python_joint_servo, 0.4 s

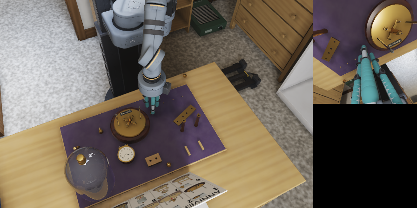R joints -58 89 36 99 -14 53 -56, 473 -66 63, 0 0 -100, 19 -98 0, 31. Torso joints 726. Base. Camera 1005 -293 975, -49 23 -84, 41 91 0
arm.servo_j([-1.016, 1.558, 0.620, 1.727, -0.245, 0.930, -0.983])
arm.gripper.move(0.031)
torso.move(0.726)
base.move(0.000, 0.000, 0.000)

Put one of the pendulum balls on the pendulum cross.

arm.servo_j([-1.017, 1.560, 0.642, 1.729, -0.237, 0.901, -0.976])
